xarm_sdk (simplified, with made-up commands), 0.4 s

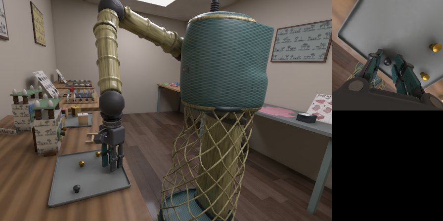R 619 199 31, 0 -1 -100, 47 -88 1, 35. Base. Camera 719 800 394, -45 -86 -25, -89 45 6
arm.set_servo_cartesian([618.8, 199.0, 30.8, 179.3, 0.1, 28.0])
arm.set_gripper_position(262)
base.move(0.0, 0.0, 0.0)

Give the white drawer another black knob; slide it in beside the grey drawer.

arm.set_servo_cartesian([619.2, 198.8, 31.2, 179.3, 0.1, 27.9])
arm.set_gripper_position(0)
